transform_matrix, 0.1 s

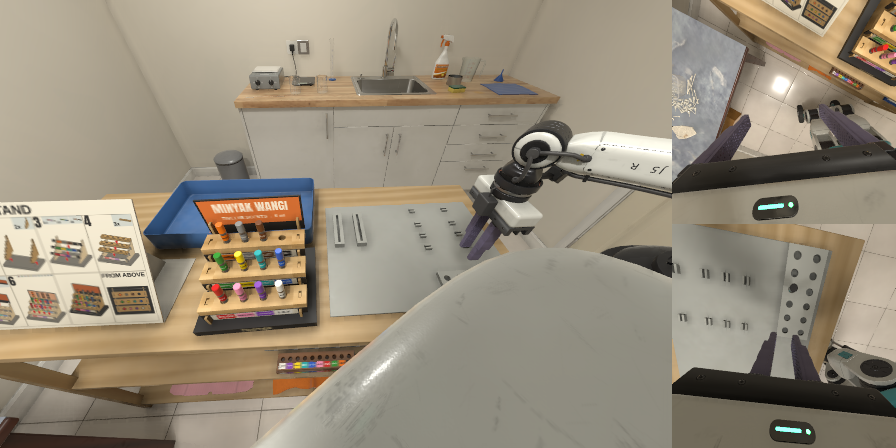R 209 -506 137, 0 0 -100, -84 54 0, 28. L 380 330 324, 0 0 -100, 0 -100 0, 128. Base. Head -37 45. Camera 135 -49 556, 56 -43 -71, -60 -80 0
right matrix: -0.542 -0.840 0.002 0.209 -0.840 0.542 0.004 -0.506 -0.004 0.001 -1.000 0.137; gripper: 0.028
left matrix: 1.000 0.001 0.000 0.380 0.001 -1.000 -0.001 0.330 0.000 0.001 -1.000 0.324; gripper: 0.128
base: 0.000 0.000 0.000
head: -0.647 0.786

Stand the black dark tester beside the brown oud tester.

right matrix: -0.550 -0.835 -0.002 0.179 -0.835 0.550 -0.004 -0.547 0.004 0.000 -1.000 0.130
